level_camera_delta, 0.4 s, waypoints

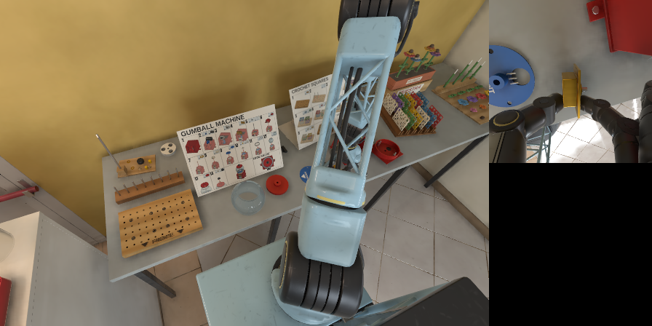R 416 866 612, 10 100 0, 99 -10 4, 15, tips 0 -20 175, 30 106 171, 0 18 177, -30 106 171. Base. Camera 920, 0 80 60, 100 0 0

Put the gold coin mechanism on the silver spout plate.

R510420510500549502485t500522490i500503498m500467483r500494504 B500500500
